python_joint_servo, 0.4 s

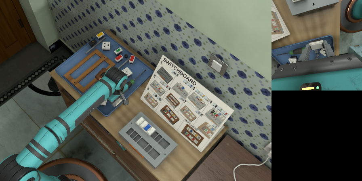R joints 3 -11 111 1 80 -84, 544 -23 108, 0 1 -100, -99 16 0, 44. Camera 33 -493 1500, 39 27 -88, 58 -82 0
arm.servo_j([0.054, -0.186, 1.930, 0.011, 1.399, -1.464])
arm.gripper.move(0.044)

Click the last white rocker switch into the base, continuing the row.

arm.servo_j([0.356, -0.153, 1.902, -0.001, 1.395, -1.764])
arm.gripper.move(0.034)
